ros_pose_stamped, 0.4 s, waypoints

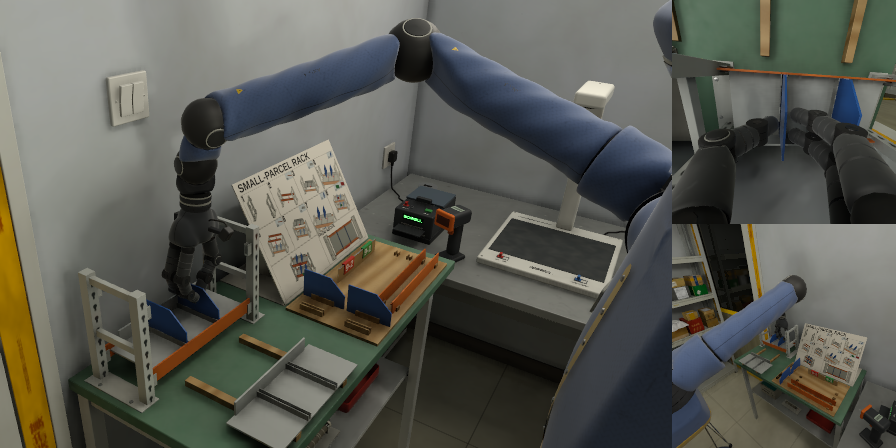R 883 26 106, 0 8 -100, -1 100 8, 13, tips 0 -18 176, 15 17 178, -15 17 178. Base. Camera 150 787 769, 43 -79 -44, -86 -50 6
pose: {position: {x: 0.8830, y: 0.0264, z: 0.1056}, orientation: {x: -0.004, y: 0.999, z: 0.038, w: 0.001}}
gripper: {position: 0.0131}
thumb: {thumb_x: 0.0000, thumb_y: -0.0185, thumb_z: 0.1764}
index: {index_x: 0.0152, index_y: 0.0172, index_z: 0.1778}
middle: {middle_x: -0.0152, middle_y: 0.0170, middle_z: 0.1778}
base: {forward: 0.0000, left: 0.0000, turn_left: 0.000}

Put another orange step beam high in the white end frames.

pose: {position: {x: 0.8737, y: 0.0269, z: 0.1154}, orientation: {x: -0.004, y: 0.999, z: 0.038, w: 0.001}}
gripper: {position: 0.0138}
thumb: {thumb_x: 0.0000, thumb_y: -0.0190, thumb_z: 0.1767}
index: {index_x: 0.0152, index_y: 0.0170, index_z: 0.1779}
middle: {middle_x: -0.0152, middle_y: 0.0172, middle_z: 0.1778}
